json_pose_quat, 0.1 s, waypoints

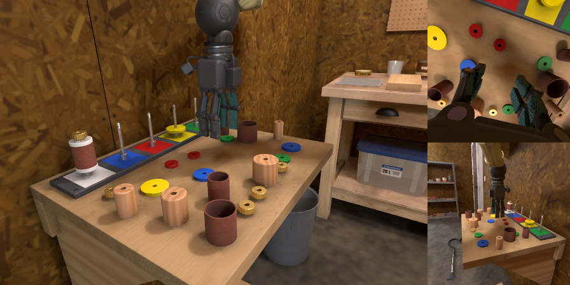R 737 -376 967, 2 0 -100, -43 -91 0, 62. Base. Camera 631 208 1165, 19 -91 -37, -98 -19 -4
{"arm": {"position": [0.737, -0.376, 0.967], "rotation": [0.000, -0.976, 0.218, -0.009], "gripper": 0.062}, "base": [0.000, 0.000, 0.000]}

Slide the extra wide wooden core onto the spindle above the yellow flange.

{"arm": {"position": [0.678, -0.326, 0.966], "rotation": [0.000, -0.976, 0.218, -0.004]}}
